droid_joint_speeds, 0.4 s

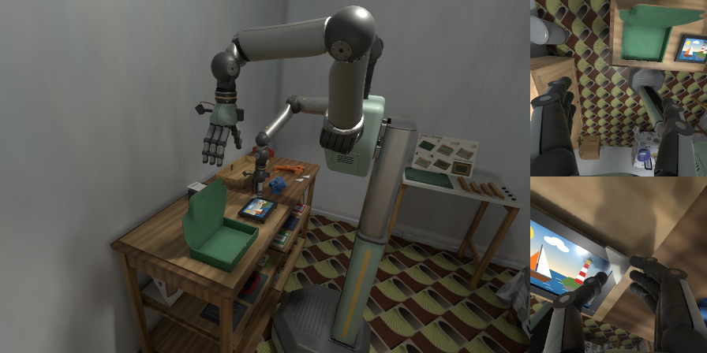R joints 89 21 -125 94 -51 -5 -143, 501 -108 72, 3 4 -100, 58 -82 -2, 32, tips 0 -26 145, 23 24 147, 0 24 147, -23 24 147. L joints 9 139 1 117 -73 48 -150, 366 446 523, 0 0 -100, 0 -100 0, 126, tips 0 76 145, 23 -74 147, 0 -74 147, -23 -74 147. Torso joints 860. Base. Camera -23 1080 798, 34 -84 -43, -91 -40 6

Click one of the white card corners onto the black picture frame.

[0.02, -0.16, -0.05, -0.01, -0.06, 0.05, -0.22, 0.74, 0.000, 0.000, 0.000, 0.000, 0.000, 0.000, 0.000, 0.000, 0.000, 0.000, 0.000, 0.000, 0.00, 0.00, 0.01, 0.00, 0.00, 0.00, 0.01, 0.00, 0.000, 0.000, 0.000, 0.000, 0.000, 0.000, 0.000, 0.000, 0.000, 0.000, 0.000, 0.000, 0.000, 0.000, 0.000, 0.000]
